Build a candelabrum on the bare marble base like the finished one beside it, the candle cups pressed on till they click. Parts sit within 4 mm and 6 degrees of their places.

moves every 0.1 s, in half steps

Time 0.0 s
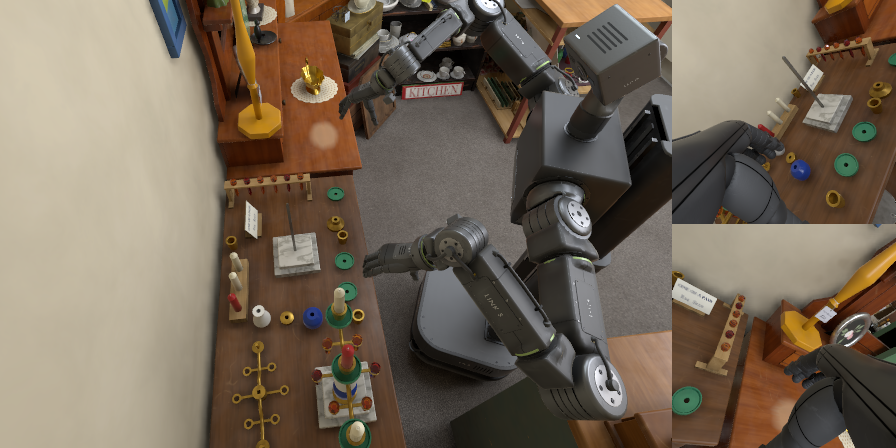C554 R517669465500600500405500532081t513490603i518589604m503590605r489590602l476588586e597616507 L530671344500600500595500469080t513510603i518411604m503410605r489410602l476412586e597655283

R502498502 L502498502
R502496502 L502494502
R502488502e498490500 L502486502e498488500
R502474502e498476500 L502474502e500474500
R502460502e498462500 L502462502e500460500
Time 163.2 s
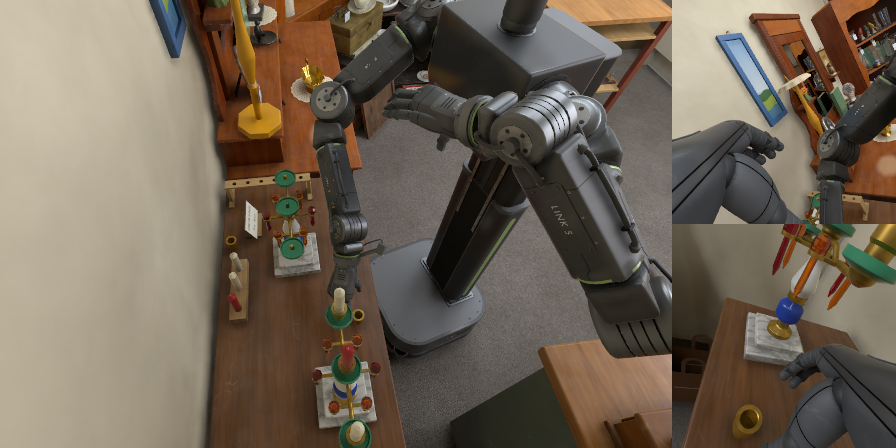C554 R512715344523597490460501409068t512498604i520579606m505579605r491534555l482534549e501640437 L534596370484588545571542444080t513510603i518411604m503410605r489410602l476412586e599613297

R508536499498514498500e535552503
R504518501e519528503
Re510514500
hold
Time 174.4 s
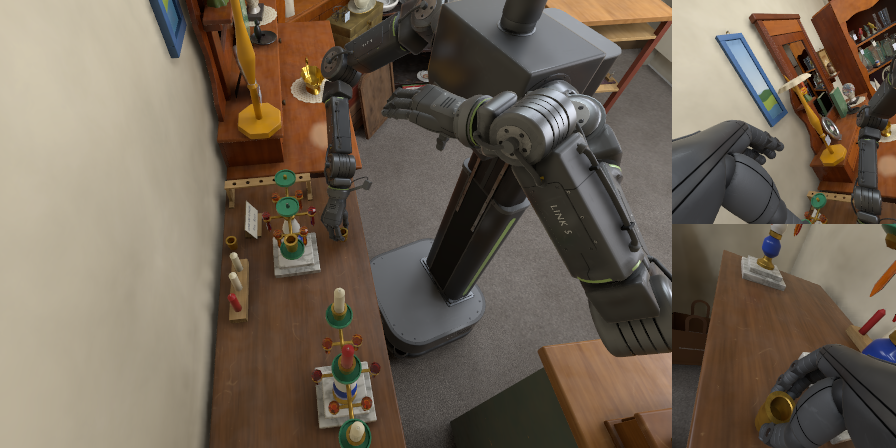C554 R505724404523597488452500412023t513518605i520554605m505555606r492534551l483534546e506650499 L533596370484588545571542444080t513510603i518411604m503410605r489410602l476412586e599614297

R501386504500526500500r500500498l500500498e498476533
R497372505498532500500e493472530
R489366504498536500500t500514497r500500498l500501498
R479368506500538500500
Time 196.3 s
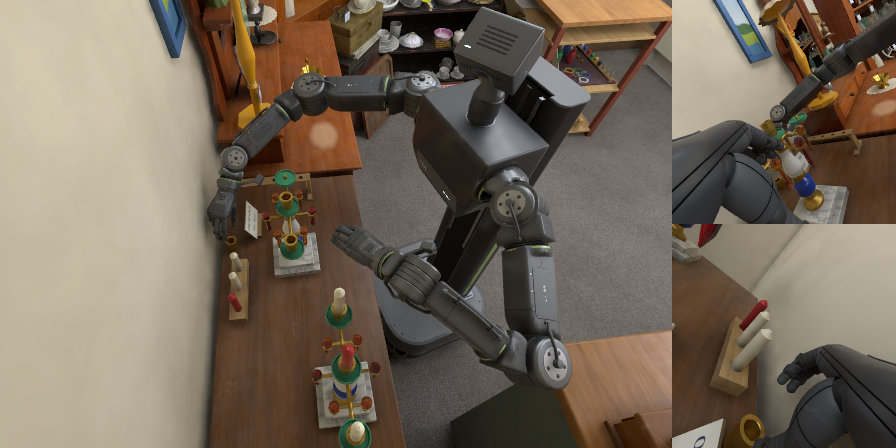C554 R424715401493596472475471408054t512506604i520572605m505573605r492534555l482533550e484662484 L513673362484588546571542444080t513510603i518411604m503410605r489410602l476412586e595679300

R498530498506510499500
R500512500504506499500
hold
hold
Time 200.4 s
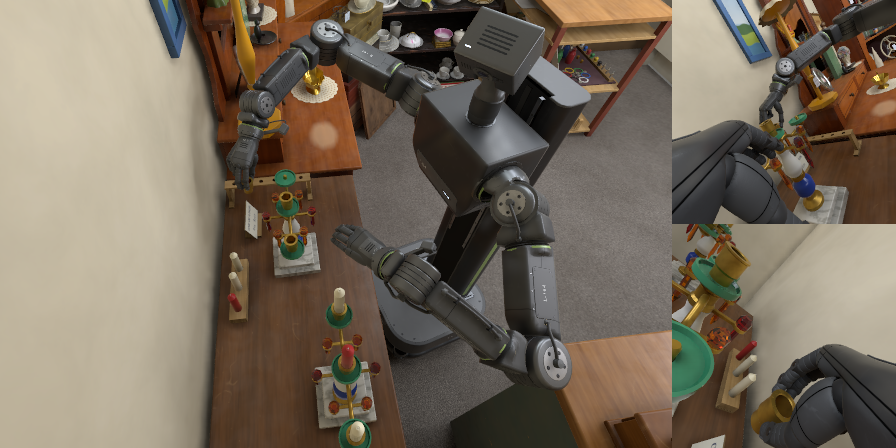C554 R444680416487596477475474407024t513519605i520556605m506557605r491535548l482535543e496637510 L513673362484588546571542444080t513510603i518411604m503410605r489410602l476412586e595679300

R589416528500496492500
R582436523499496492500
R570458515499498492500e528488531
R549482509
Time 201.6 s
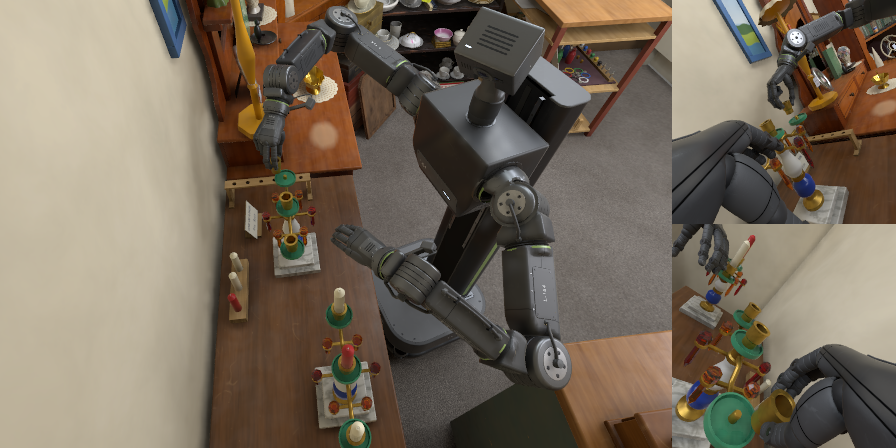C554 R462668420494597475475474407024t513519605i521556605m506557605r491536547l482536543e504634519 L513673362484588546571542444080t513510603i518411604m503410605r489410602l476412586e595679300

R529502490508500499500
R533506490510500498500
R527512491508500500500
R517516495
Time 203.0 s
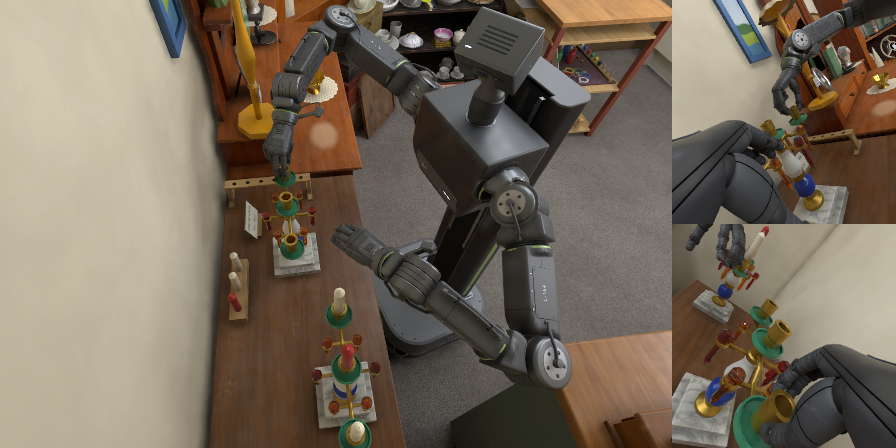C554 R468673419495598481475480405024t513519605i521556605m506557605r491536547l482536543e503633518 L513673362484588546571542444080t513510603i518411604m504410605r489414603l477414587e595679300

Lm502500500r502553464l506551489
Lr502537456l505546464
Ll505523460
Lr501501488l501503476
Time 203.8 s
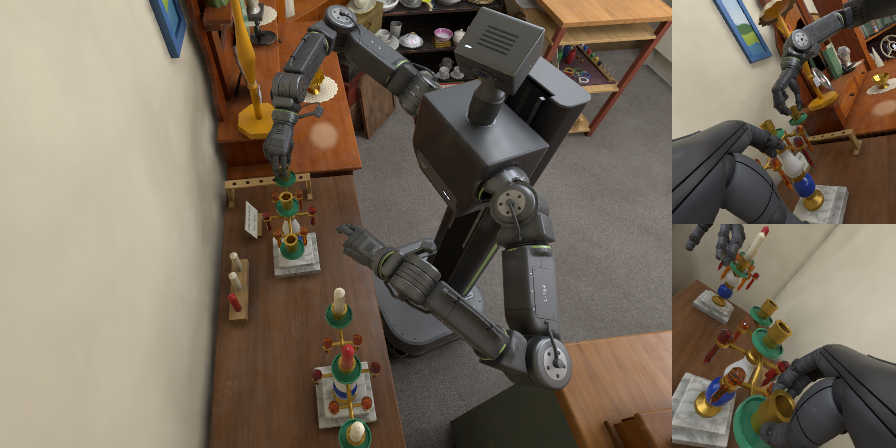C554 R468673419495598481475480405025t513519605i521556605m505557605r491536547l482536543e503633518 L513673362484588546571542444080t513511603i520411604m505410605r492466556l482467551e595679300

Rt500499500i500501500 Lr500500499
R502494502t500499500i500502500m500502500
R502486502t500498500i500503500m500503500
R502476500t500495500i500507500m500506500r500499501l500499501
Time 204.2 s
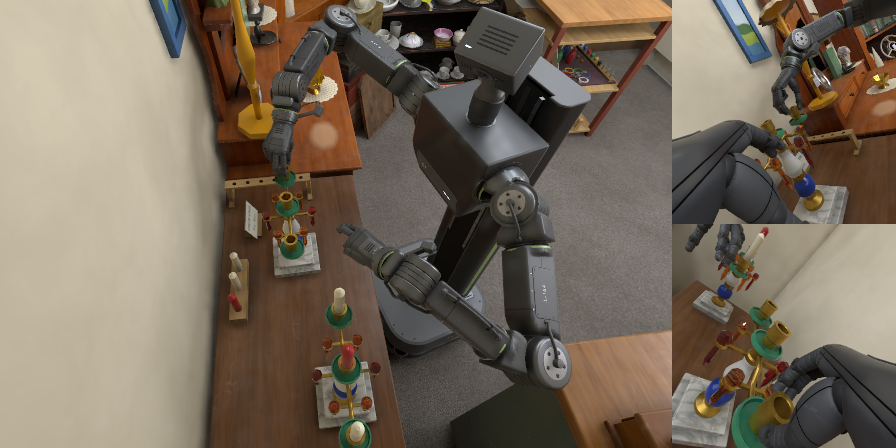C554 R468672419495598481475480405029t512517605i521558605m506559605r491536547l482536543e503632518 L513673362484588546571542444080t513511603i520411604m505410605r492466555l482468550e595679300

R502472500t500490500i500511500m500511500r500498503l501498502
R502472500t500492500i499510500r500499505l501497504
R500478502l501499504
R502484502r500500502
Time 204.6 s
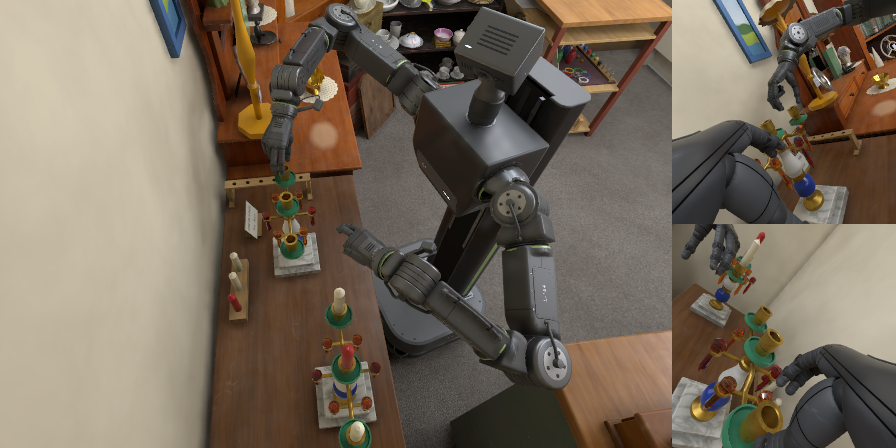C554 R467667419495598481475480405049t512508605i520569605m506570605r492534551l482533546e503631518 L513673362484588546571542444080t513511603i520411604m505410605r492466555l482468550e595679300

Rr500501503l500499502
Rl500500501
Rr500500502l500500501
Rr500500501l500500502
hold
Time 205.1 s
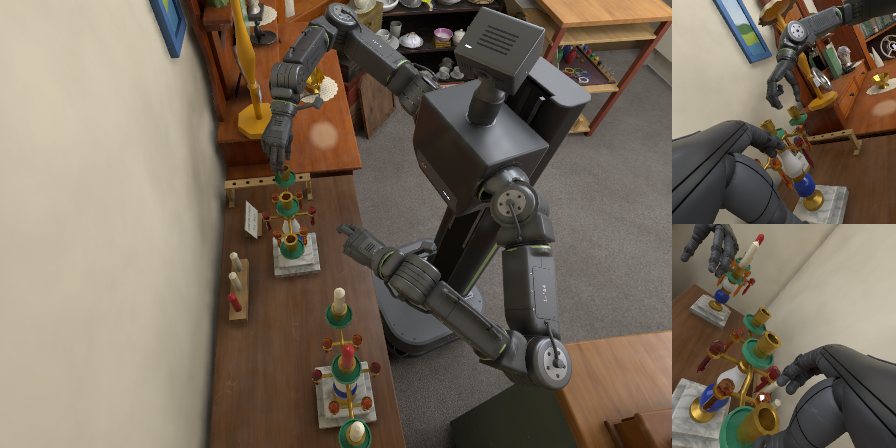C554 R468666419495598481475480405050t512508605i520570605m506570605r492535554l482533549e504631518 L513673362484588546571542444080t513511603i520411604m505410605r492466555l482468550e595679300

R500496502502500500500t500502500i500497500m500497500r500499501 L504498501t500497501i500505501m500503500
R500488500506502499500t500507500i500492500m500491500r500499501e498484490 L514488508498500500500t500492501i500511501m500508500
R502478500510502498500t500511500i500488500m500488500e499472482 L525476516494498499500t500488501i500514501m500512500
R502472500518504497500t500511500i500488500m500488500 L537456534487496494500t500488500i500512500m500512500
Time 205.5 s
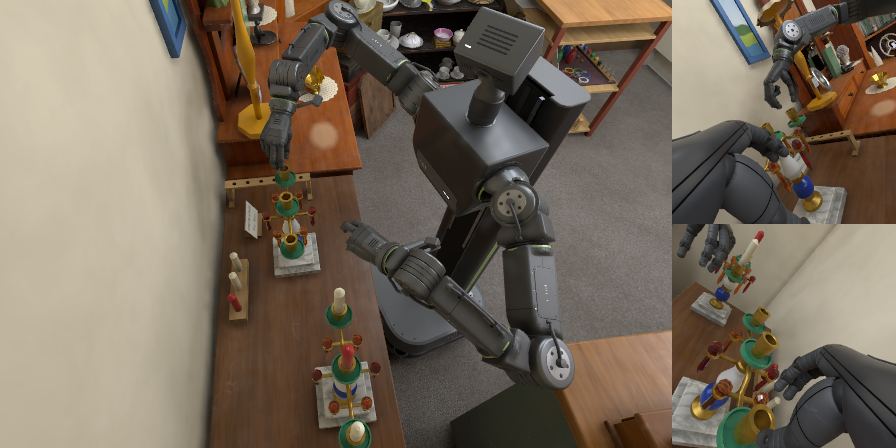C554 R467664419496599485474484405033t512515605i520561605m506561606r492534555l482532550e503629516 L515671363484589543572541443066t513501605i520424606m505420605r492466555l482468550e595678300

R504472501525506493500t500511500i500488500m500487500 L534440551480494492500t500489500i500511500m500512500
R502488502525506493500t500511500i500490500m500494500 L495440558474494491500t500488500i500511500m500512500e394448502
R500508502519506494500t500510500i500494500m500494500 L447452555468492490500t500486500i500511500m500512500e362432512
R498520500t500505500i500496500m500496500 L407472538468494490500t500487500i500512500m500512500e367418519
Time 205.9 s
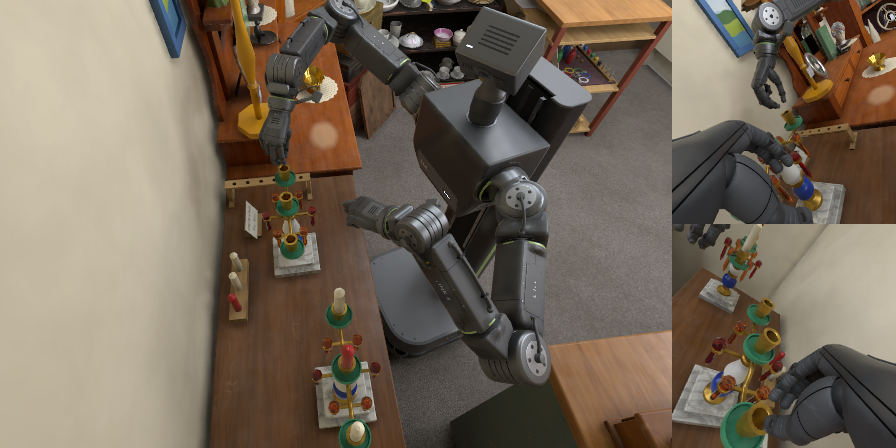C554 R468663419500600498470498405010t512527605i520550606m506551606r492534555l482532550e502623511 L513662372488595528576527441037t513486605i520437606m505435605r492466555l482468550e580669300

R500518502506502499500t500504498i500497499m500496499 L390490519470494491500t500489500i500513500m500512500e393412524
R502510502t500502500i500499500m500499500 L384504500474496491500t500490500i500512500m500512500e417416526
Rt500501500e497498494 L383510486478496492500t500490500i500507500m500511500e432422529
L385514473480498492500t500496500i500504500m500506500e441432532
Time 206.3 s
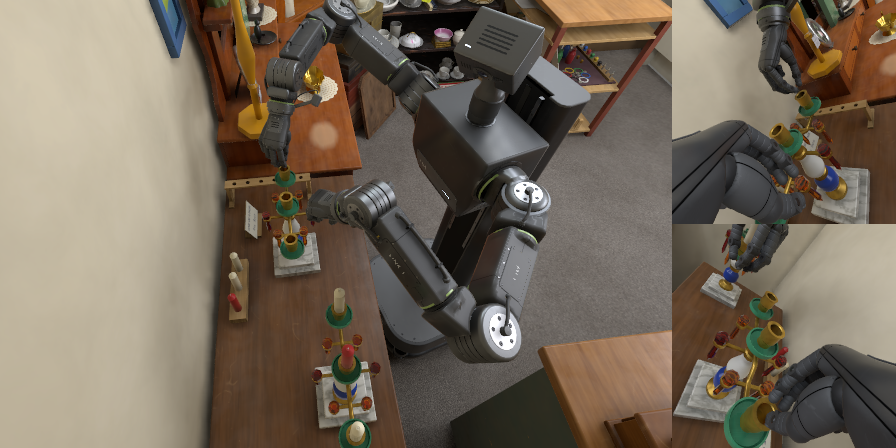C554 R468665419500600500470500405007t513530605i520549606m506549606r492534555l482532550e502622510 L493662372494599512579512439012t513474605i520450606m505449606r492466555l482468550e563654305

L389516464482498493500t500496500m500504500e446442535
L407514463485498495500t500497499i500503499m500502499e451458534
L432512464487498494500t501488496i499506497m500506497r500500498l500500498e464470527
L462508473489500496500t500498499i500501499m500501499r499500500l500500499e483478516
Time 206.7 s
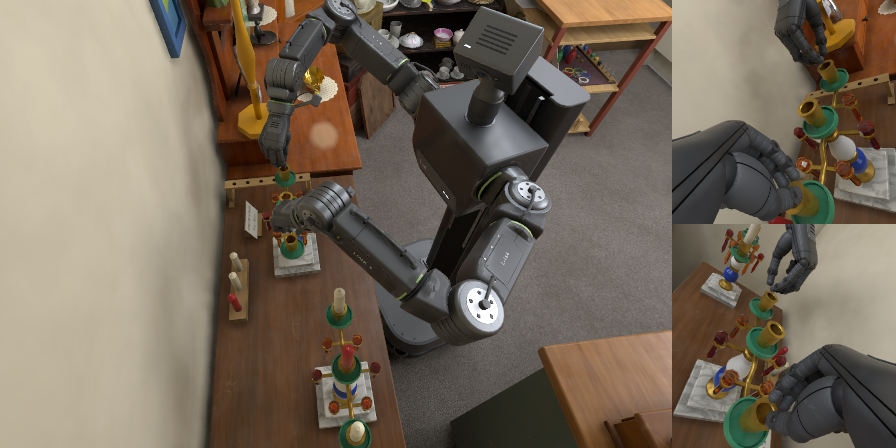C554 R467665419500600500470500405007t513530605i520549606m506549606r492534555l482532550e502622510 L477665366499600502579502439000t513467603i519455604m505454604r492466554l482468549e555645310

L486506480t500501501i500498501m500499501r500500501e493484507
L498502488496500501500t499504502r500500501l500500501
hold
hold
hold
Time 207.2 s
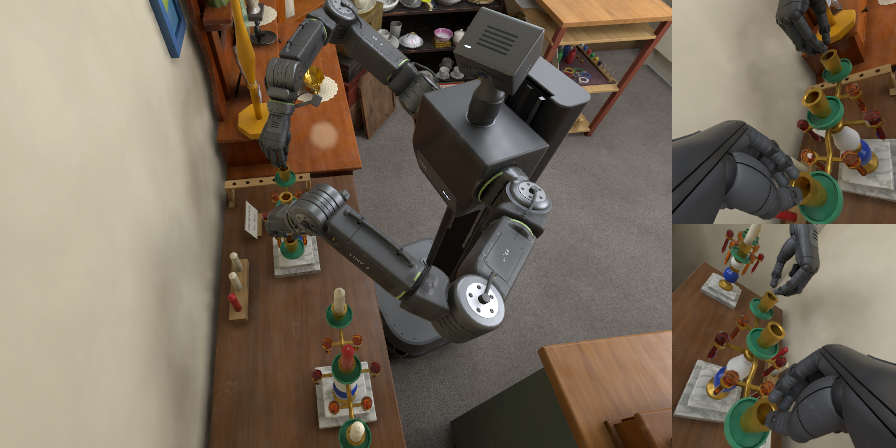C554 R467665419500600500470500405007t513530605i520549606m506549606r492534555l482532550e502623510 L476665364500600500579500439006t513470605i519451606m505452605r492466555l482468550e554643311

hold
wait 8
R504504499 L500502502
R502508500 L500506502
R502514500 L500512502
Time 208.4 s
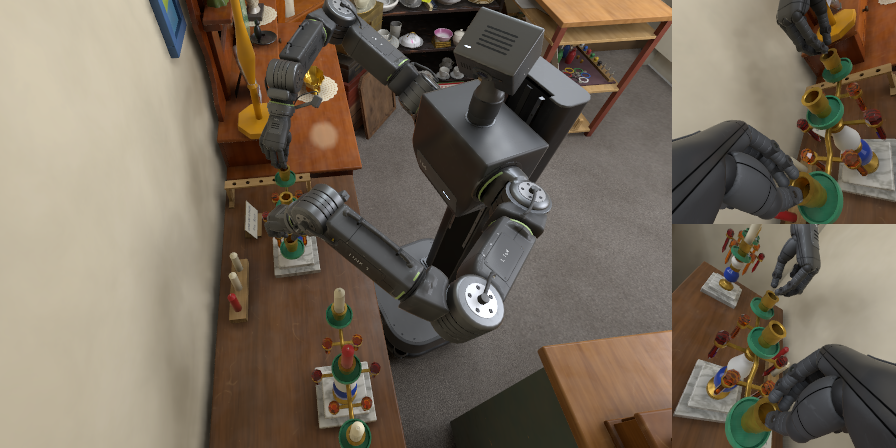C554 R467666419500600500470500405007t513530605i520549606m506549606r492534555l482532550e502623510 L475666364500600500579500439006t513470605i519451606m505452605r492466555l482468550e554643311

R502516500 L500514502
R502516500 L500516502
R500514500 L500516500
R500514498 L500516500
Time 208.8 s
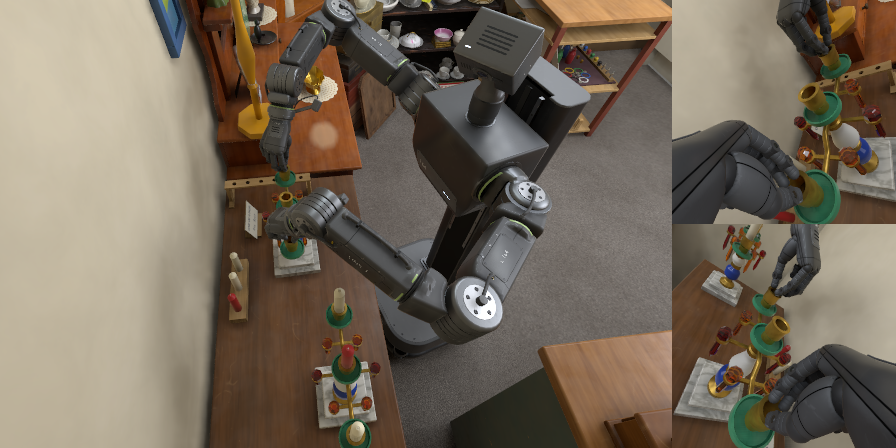C554 R467668419500600500470500405007t513530605i520549606m506549606r492534555l482532550e501624510 L475668364499600500579501439006t513470605i519451606m505452605r492466555l482468550e554644311

R498516498 L498516498
R495522497 L496522499i501500500
R493524497t500501500 L494524499m500499500
R493524497m500501500 L494526499
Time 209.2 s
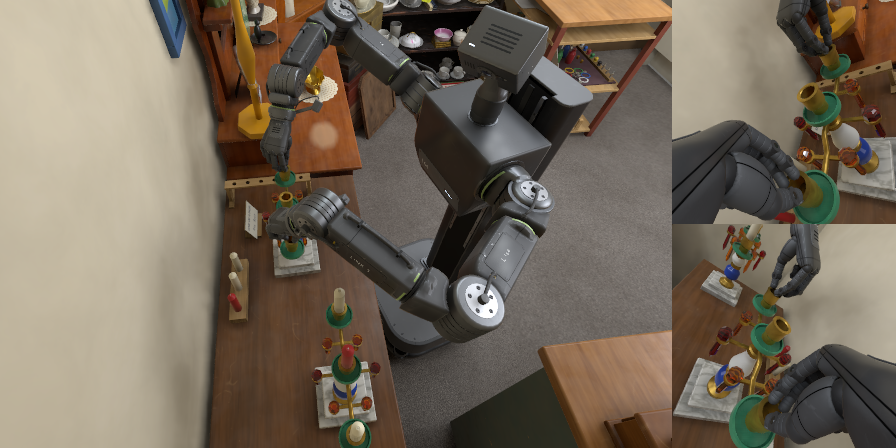C554 R468669419499600500470499405006t512529605i520547605m505548605r492534555l482532550e501624510 L475669365499600500579501439006t513471605i520453605m505453604r492466555l482468550e553645311

R493524497t500503499
Ri500502500 Lt500498500m500498501
Li500498500
Ri501502500 Lm500497502
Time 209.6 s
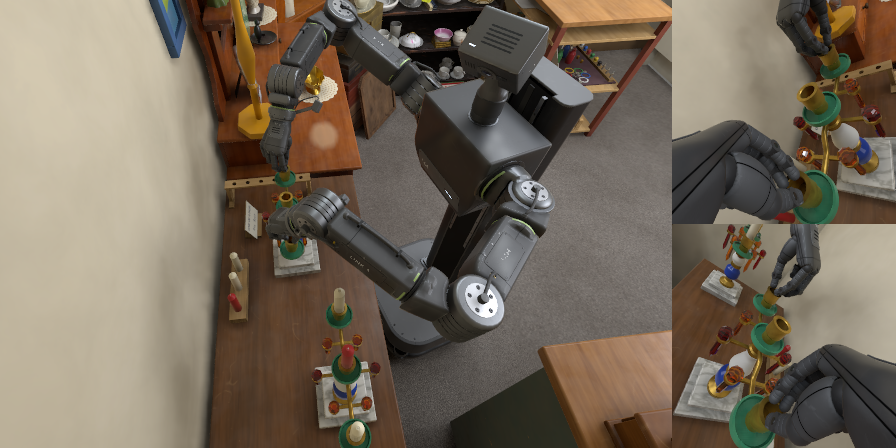C554 R468669419499600500469500405007t512529604i519548605m505548605r492534555l482532550e501624509 L475669365499600500580501439006t512472605i520453605m505453604r492466555l482468550e553645312

R496522499t501501500i501504501m500503501 L493520497t501499499i501495500m500495502
R498512500i501505501 L498510498i501494501m500494502
R500500502m500504501 L502500500m500493502
R502490502i501505501 L504490499t501501500i500495501m500494502
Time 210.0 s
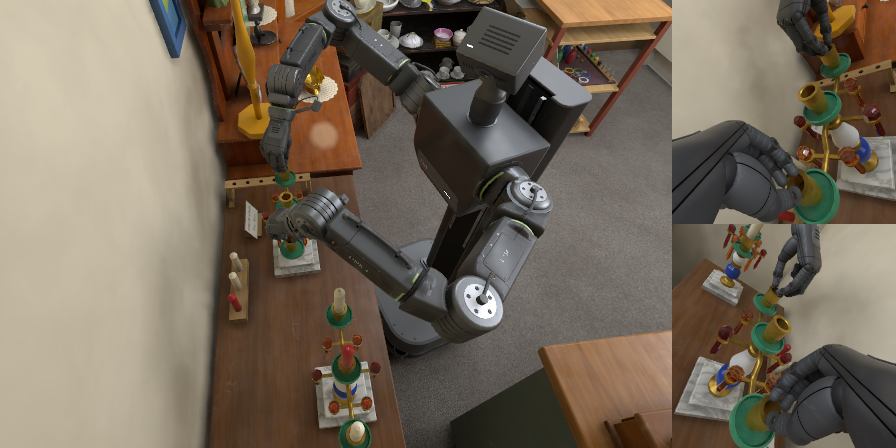C554 R467669419500600501470500405008t513530604i520550605m505551605r492534555l482532550e501624510 L475669364500600500579500439007t512469603i520449605m505449605r492466555l482468550e554645311

R502482502i500504501 L504484501t501502501m500495502
R506476501t500499500 L504476501t500502501i500498501
R507474503i499499500m500499500 L507474503t500497500i500502500m500503499
Rt500499500i500497499 Lt501489496i499507498m500508496r500500498l500499498
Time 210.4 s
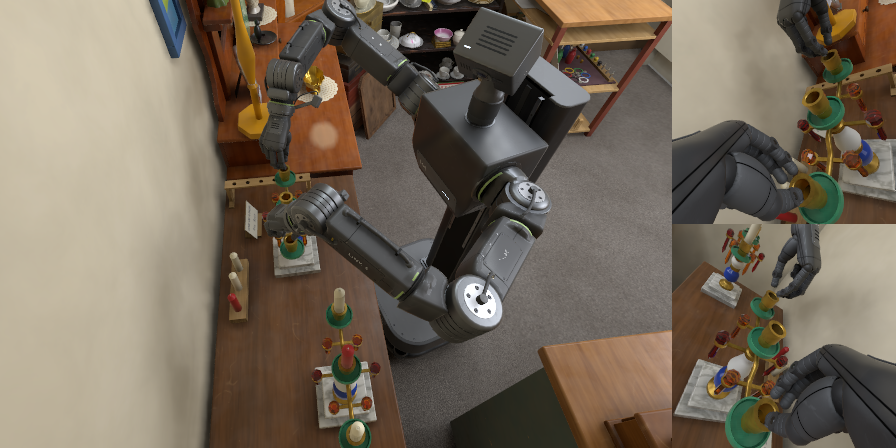C554 R468665419500600500470500405011t513529604i520553606m505552606r492534555l482532550e502624510 L475665364500600500579500439010t513470604i520448606m505447606r492466555l482468550e554644312

R502492500 Lt500501500i500503500m500503499r499500500l501500500
Lr500500501
Lt499507502r500500501l500500501
hold
hold
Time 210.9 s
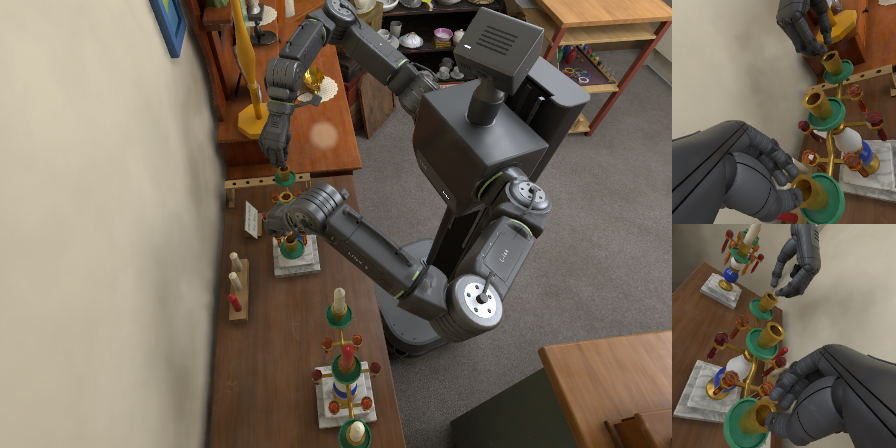C554 R468665419500600500470500405010t513529604i520551605m505551606r492534555l482532550e502623510 L475665364500600500579500439009t513472604i520450606m505449605r492466556l482467550e554643312

hold
R502506502 L502506500
R502512502e500498498 L502512498
R502516502 L502516498
